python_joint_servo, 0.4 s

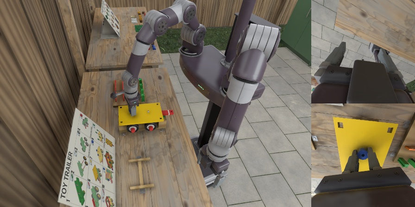R joints -15 36 48 70 0 26 -166, 453 -85 892, 0 0 -100, 1 -100 0, 28. L joints 41 24 27 108 0 20 -40, 319 412 982, 0 0 -100, 1 -100 0, 94. Torso joints 809. Base. Camera 673 668 1693, -31 -65 -69, -91 41 3
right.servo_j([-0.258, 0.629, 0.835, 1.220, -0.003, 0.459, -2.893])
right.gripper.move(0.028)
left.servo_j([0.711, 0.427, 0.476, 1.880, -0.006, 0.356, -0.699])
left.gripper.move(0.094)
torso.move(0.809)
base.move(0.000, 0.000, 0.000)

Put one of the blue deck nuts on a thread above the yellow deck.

right.servo_j([-0.252, 0.635, 0.832, 1.221, 0.017, 0.453, -2.409])
right.gripper.move(0.018)
left.servo_j([0.710, 0.428, 0.475, 1.879, -0.007, 0.357, -0.696])
